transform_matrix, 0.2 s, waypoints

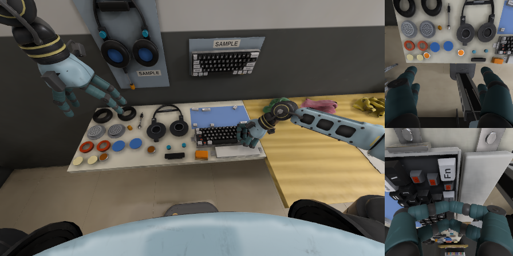R 407 -248 31, 1 45 -89, -100 3 0, 0, tips 18 -5 106, 19 6 106, -19 6 109, -19 -6 110. L 395 241 301, 0 0 -100, 0 -100 0, 112, tips 19 66 131, 19 -66 131, -19 -66 131, -19 66 131. Camera 123 -4 558, 57 -5 -82, -8 -100 0
right matrix: -0.029 -0.999 0.014 0.407 -0.890 0.032 0.454 -0.248 -0.454 0.000 -0.891 0.031; gripper: 0.000; thumb: 0.018 -0.005 0.106; index: 0.019 0.006 0.106; middle: -0.019 0.006 0.109; ring: -0.019 -0.006 0.110
left matrix: 1.000 0.001 -0.001 0.395 0.001 -1.000 -0.001 0.241 -0.001 0.001 -1.000 0.301; gripper: 0.112; thumb: 0.019 0.066 0.131; index: 0.019 -0.066 0.131; middle: -0.019 -0.066 0.131; ring: -0.019 0.066 0.131

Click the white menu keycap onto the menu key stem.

right matrix: -0.091 -0.995 0.046 0.413 -0.878 0.102 0.468 -0.243 -0.470 0.002 -0.883 0.043; thumb: 0.018 -0.006 0.108; index: 0.019 0.005 0.108; middle: -0.019 0.004 0.107; ring: -0.019 -0.004 0.108
left matrix: 1.000 0.001 -0.002 0.397 0.001 -1.000 0.000 0.239 -0.002 0.000 -1.000 0.302
